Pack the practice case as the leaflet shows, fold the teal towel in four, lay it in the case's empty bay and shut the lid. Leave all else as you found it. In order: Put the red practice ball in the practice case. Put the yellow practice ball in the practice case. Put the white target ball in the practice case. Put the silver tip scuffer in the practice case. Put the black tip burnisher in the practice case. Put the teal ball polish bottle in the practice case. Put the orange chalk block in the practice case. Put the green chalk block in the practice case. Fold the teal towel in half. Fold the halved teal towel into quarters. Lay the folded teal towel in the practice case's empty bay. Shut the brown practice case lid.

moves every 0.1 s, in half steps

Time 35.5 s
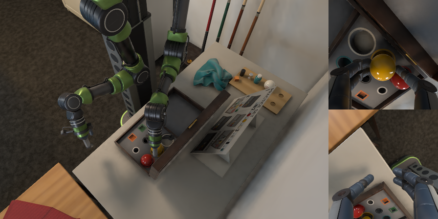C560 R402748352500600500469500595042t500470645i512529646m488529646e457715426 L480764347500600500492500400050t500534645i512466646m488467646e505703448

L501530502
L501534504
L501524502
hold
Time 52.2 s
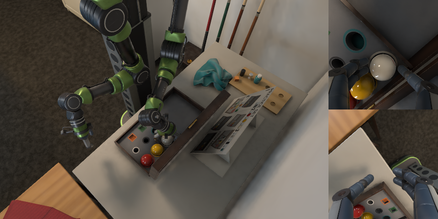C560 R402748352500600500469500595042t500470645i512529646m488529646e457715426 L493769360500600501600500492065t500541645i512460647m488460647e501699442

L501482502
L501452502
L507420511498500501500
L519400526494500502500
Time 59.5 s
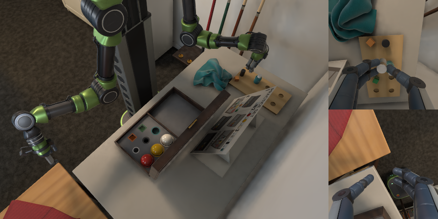C560 R364748333500600500454500589042t500470645i512529646m488529646e423713398 L612747455501600500580499560013t500515645i512485646m488484646e527716489

L369482414501540502500
L364494411499542502500
L361500409499542502500
L361502409499542502500
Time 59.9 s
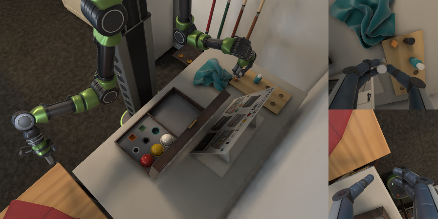C560 R364748333500600500454500589042t500470645i512529646m488529646e423713398 L590745441501600501591499541013t500515645i512485646m488484646e519717493

L363502407499542502500
L361502407499540502500
L363502407499540502500
L361502407499540502500
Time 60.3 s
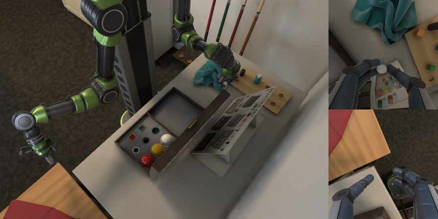C560 R364748333500600500454500589042t500470645i512529646m488529646e423713398 L568745426501600501598499520013t500515645i512485646m488484646e517717496

L361502407499542502500
L361502407499542502500
L361502407499542502500
L361502407499542502500
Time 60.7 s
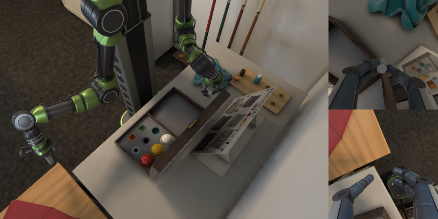C560 R364748333500600500454500589042t500470645i512529646m488529646e423713398 L547745411501600501600499497013t500515645i512485646m488484646e518717492

L361500407499542502500
L361500407499542502500
L361500407499540502500
L361500407499540502500
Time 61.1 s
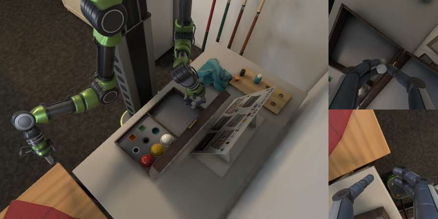C560 R364748333500600500454500589042t500470645i512529646m488529646e423713398 L525745396501600501597499474013t500515645i512485646m488484646e516716482

L361500407499542502500
L360500405499542502500
L360500405501542502500
L360500405501542502500
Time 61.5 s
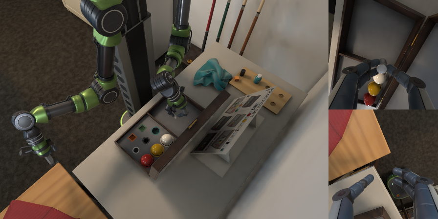C560 R364748333500600500454500589042t500470645i512529646m488529646e423713398 L502745381501600501588500453013t500515645i512485646m488484646e510713468

L361500407499542502500
L361500407499542502500
L361500407498540501500
L363500407498540501500
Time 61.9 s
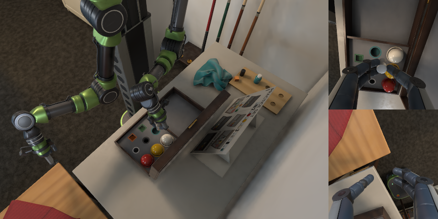C560 R364748333500600500454500589042t500470645i512529646m488529646e423713398 L480745365501600501575500434013t500515645i512485646m488484646e500706454

L361502407499542502500
L371516413499540502500
L389542427499534502500
L419566447499524502500
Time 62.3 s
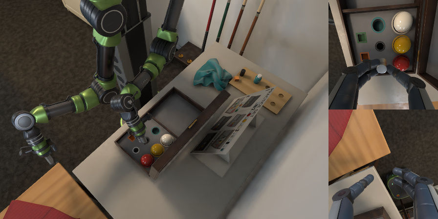C560 R364748333500600500454500589042t500470645i512529646m488529646e423713398 L460748351501600501560500420013t500515645i512485646m488484646e489695441

L450582470497514503500
L476572488
L491548498
L498522501
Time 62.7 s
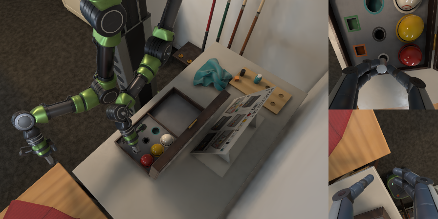C560 R364748333500600500454500589042t500470645i512529646m488529646e423713398 L453759347500600501555500416013t500515645i512485646m488484646e485689436

hold
hold
hold
hold
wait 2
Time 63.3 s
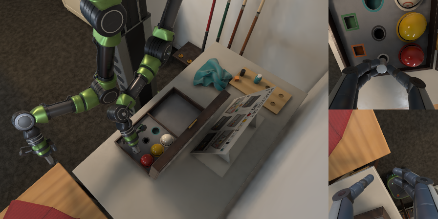C560 R364748333500600500454500589042t500470645i512529646m488529646e423713398 L453760347500600500555500416013t500515645i512485646m488484646e485689436

R502498501 L503498503
hold
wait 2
L502506501501500504500
R501498504 L507512502502500506500
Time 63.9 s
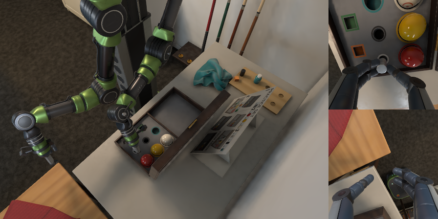C560 R364748333500600500454500589042t500470645i512529646m488529646e423713398 L453761347500600500554500416013t500515645i512485646m488484646e485689436

L507514502502500506500
L507510502
L502508501
L501510502
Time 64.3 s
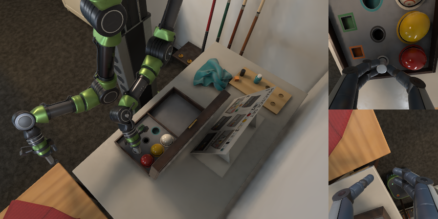C560 R364748333500600500454500589042t500470645i512529646m488529646e424713398 L454763347497600501554502416013t500515645i512485646m488484646e486689436

L501514502
L501518502
L501524504
L501528504
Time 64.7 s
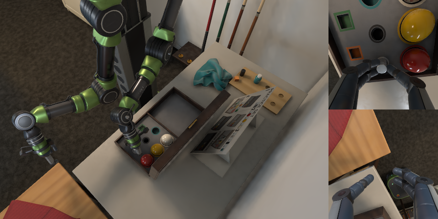C560 R364748333500600500454500589042t500470645i512529646m488529646e424713398 L454766347497600501554503416013t500515645i512485646m488484646e486688435

L501522504
hold
hold
hold
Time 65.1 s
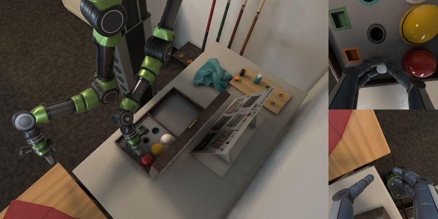C560 R364748333500600500454500589042t500470645i512529646m488529646e424713398 L454769347497600501554502416013t500515645i512485646m488484646e485687434

hold
Lt500497499i500503499m500503499
Lt500500501i500501500m500501500
Lt500502500i500498500m500498500
Lt500502500i500497500m500497500
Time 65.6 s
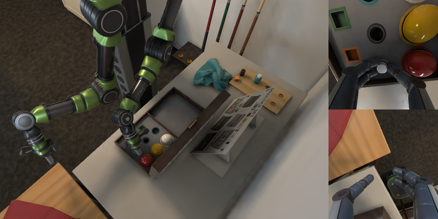C560 R364748333500600500454500589042t500470645i512529646m488529646e424713398 L454769347497600501554502416016t500517645i512484647m488483647e485687434

Lt500503499i500496500m500496500
Lt500508500i500492500m500492500
Lt500510500i500491500m500492500
hold
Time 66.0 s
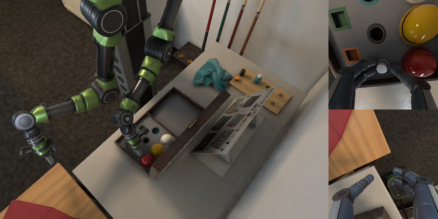C560 R364748333500600500454500589042t500470645i512529646m488529646e424713398 L454769347497600501554502416032t500525645i512476647m488475647e485687434

hold
Lt500502500
Lm500499500
hold
L501482502
L501452502
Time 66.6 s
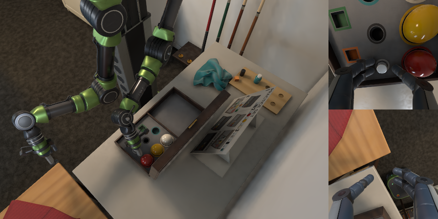C560 R364748333500600500454500589042t500470645i512529646m488529646e424713398 L454768347497600501554502416038t500528645i512473647m488473647e485688434

L511422509500498500500
L527402524500492500500
L554410545500484500500
L581436567500476500500
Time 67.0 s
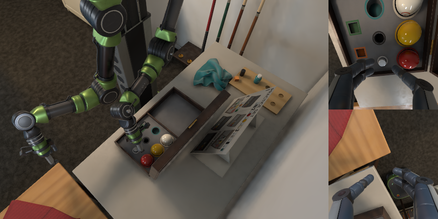C560 R364748333500600500454500589042t500470645i512529646m488529646e424713398 L457755349497600500557502418038t500528645i512473647m488473647e489694440

L601468582502468499500
L612488590502464499500
L616496591502462499500
L616498593501464498500
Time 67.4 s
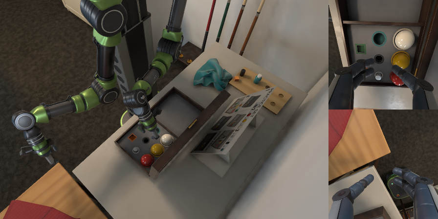C560 R364748333500600500454500589042t500470645i512529646m488529646e423713398 L474751362496600500571502430038t500528645i512473647m488473647e499705453

L616500593501464498500
L615500593503464497500
L615500593503462497500
L617500593501462498500
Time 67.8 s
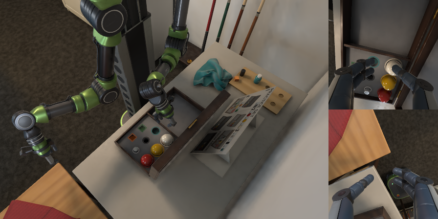C560 R364748333500600500454500589042t500470645i512529646m488529646e423713398 L492751376497600500584502445038t500528645i512473647m488473647e508712466

L617500593501462498500
L617500593502462499500
L615500593502464499500
L615500593501464498500
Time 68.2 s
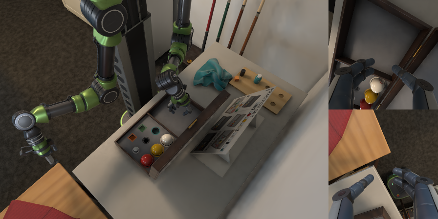C560 R364748333500600500454500589042t500470645i512529646m488529646e423713398 L511751391497600499593502464038t500528645i512473647m488473647e514715479

L615500593501464498500
L614500591501462498500
L614500591501462498500
L614500591501462498500
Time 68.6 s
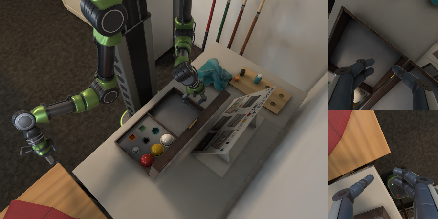C560 R364748333500600500454500589042t500470645i512529646m488529646e423713398 L529751405498600499599502484038t500528645i512473647m488473647e518717492

L614498591501464498500
L614498591501464498500
L614500591501464498500
L614500591501464498500
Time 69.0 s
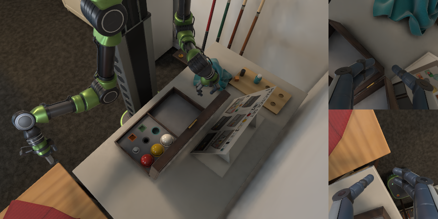C560 R364748333500600500454500589042t500470645i512529646m488529646e423713398 L548751419498600499600502504038t500528645i512473647m488473647e516716501

L614500591501464498500
L616500591501464498500
L616498591501464498500
L617500593501464498500
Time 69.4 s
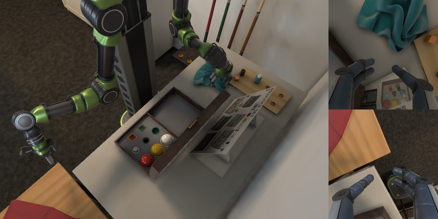C560 R364748333500600500454500589042t500470645i512529646m488529646e423713398 L566751434498600499597502524038t500528645i512473647m488473647e513716505

L617500593501464498500
L617500593501462498500
L616500591501462498500
L616500591501464498500
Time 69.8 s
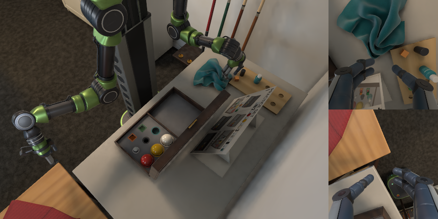C560 R364748333500600500454500589042t500470645i512529646m488529646e423713398 L584751448499600499590502543038t500528645i512473647m488473647e511716501

L616500591503464497500
L614504589503464497500
L598516577503468497500
L572536557501478498500
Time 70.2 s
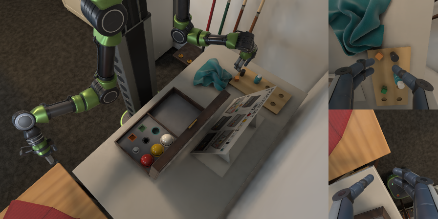C560 R364748333500600500454500589042t500470645i512529646m488529646e423713398 L602751462499600500580501560038t500528645i512473647m488473647e517717495

L542542534501488498500
L521532517
hold
hold
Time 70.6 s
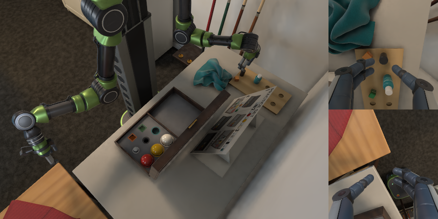C560 R364748333500600500454500589042t500470645i512529646m488529646e423713398 L607757466500600500577500564038t500528645i512473647m488473647e519717494

hold
hold
hold
L501476502500502500500
L501454502500506500500
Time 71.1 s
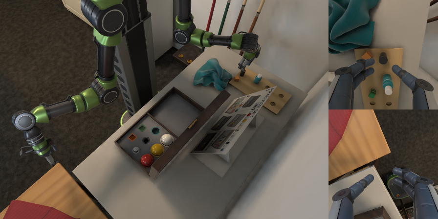C560 R364748333500600500454500589042t500470645i512529646m488529646e423713398 L608755466500600500577500564038t500528645i512473647m488473647e519717494

L501454502500518500500
L501472502500530500500
L501490502500540500500
L501496502500544500500
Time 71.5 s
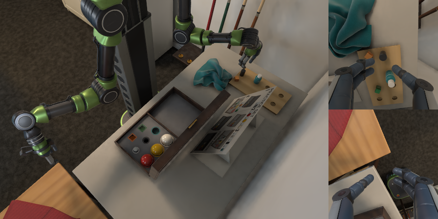C560 R364748333500600500454500589042t500470645i512529646m488529646e423713398 L608751466500600501586499551038t500528645i512473647m488473647e518717494

L501498502500546500500
L501498502500546500500
L501500502498546501500
L499500502498546501500
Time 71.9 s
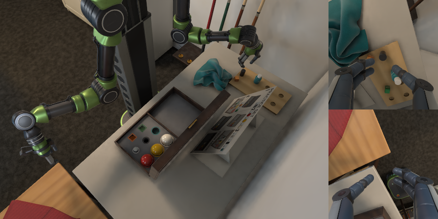C560 R364748333500600500454500589042t500470645i512529646m488529646e423713398 L608750466500600501596500527038t500528645i512473647m488473647e515717495

L499500502498546499500
L501500502499546498500
L501500502499546498500
L501506502500542500500
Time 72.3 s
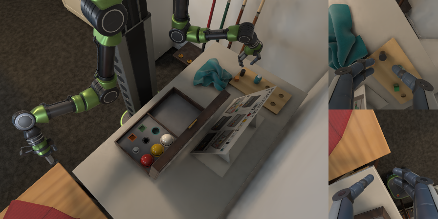C560 R364748333500600500454500589042t500470645i512529646m488529646e423713398 L608750466500600500600500502038t500528645i512473647m488473647e513717496

L501526502500530500500
L501544502
L501540502
L501524502
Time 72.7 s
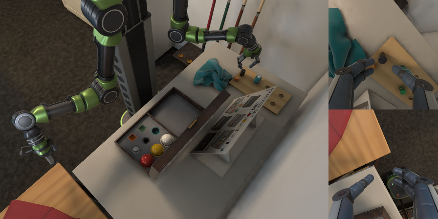C560 R364748333500600500454500589042t500470645i512529646m488529646e423713398 L608756466500600501600500492038t500528645i512473647m488473647e511716497

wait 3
L499500502
hold
L499500502
hold
hold
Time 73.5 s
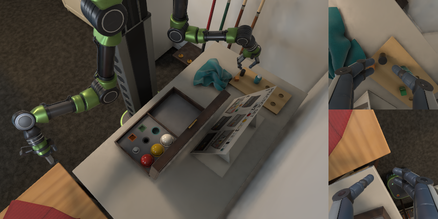C560 R364748333500600500454500589042t500470645i512529646m488529646e423713398 L608757466500600500600500492038t500528645i512473647m488473647e510716497

L497524503
L497546503498500501500
L497562505
L499558504
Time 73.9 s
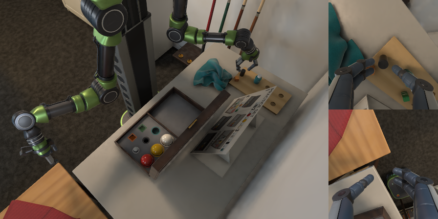C560 R364748333500600500454500589042t500470645i512529646m488529646e423713398 L607763466500600500600500492038t500528645i512473647m488473647e509716497

L499542502
hold
hold
hold
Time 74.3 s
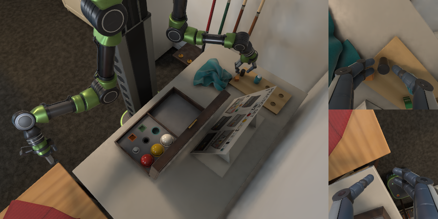C560 R364748333500600500454500589042t500470645i512529646m488529646e423713398 L607767466500600500600500492038t500528645i512473647m488473647e509716498

hold
L501500502t500496500i500504500m500504500
Lt500489500i500512500m500512500
Lt500489500i500512500m500512500
Lt500497500i500501500m500501500
Lt500497499i500503499m500503499
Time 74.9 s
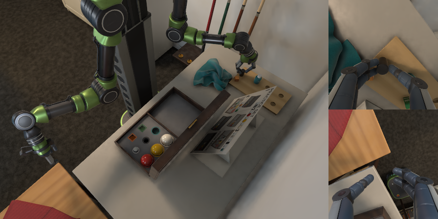C560 R364748333500600500454500589042t500470645i512529646m488529646e423713398 L607767466500600500600500492020t500519645i512482647m488482647e509716498

Lt500494498i500505498m500505498
Lt500491497i500508498m500508498
hold
hold
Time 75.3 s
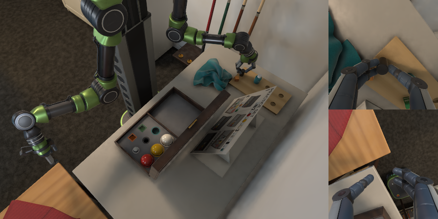C560 R364748333500600500454500589042t500470645i512529646m488529646e423713398 L607767466500600500600500492018t500518645i512483646m488483646e509716498

hold
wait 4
L501494502
L501464498
L504430491500504500500
